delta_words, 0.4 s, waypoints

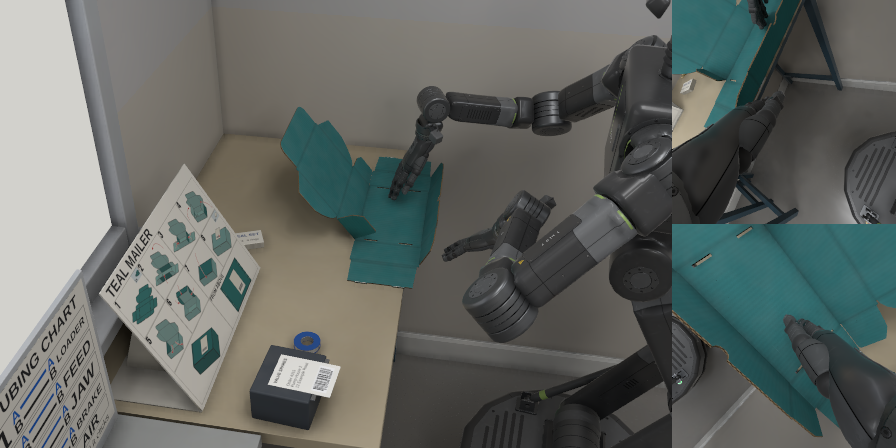R 250 1032 1602, 52 86 1, -86 52 -1, 29, tips 55 104 74, 27 144 97, 4 153 102, -17 145 98, -40 123 85. L 342 1047 1272, 9 99 -10, 66 -14 -74, 29, tips 55 -104 74, 27 -142 99, 4 -154 102, -18 -142 102, -40 -120 88. Base. Camera 1901, 0 59 81, 100 -1 0

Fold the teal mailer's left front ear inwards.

R right 8 down 9 tipright 4 close 15t500500500i500500500m499485514r500500500l500499501 L left 1 down 1 near 3 tipaway 0 open 1t501500500i500498497m500500500r500497496l500498497 B500500500
